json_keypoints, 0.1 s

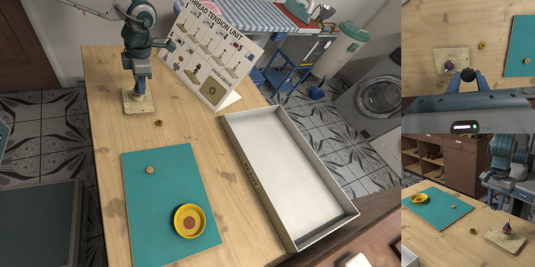R 590 205 145, 0 0 -100, 11 -99 1, 35. Camera 562 -274 598, 32 50 -81, 94 -24 23
{"arm": {"points": [589.7, 205.4, 264.5, 587.1, 232.1, 144.4, 593.3, 177.5, 144.7]}}

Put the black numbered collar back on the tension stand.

{"arm": {"points": [583.8, 252.8, 268.4, 581.3, 277.1, 148.3, 587.1, 227.5, 148.5]}}
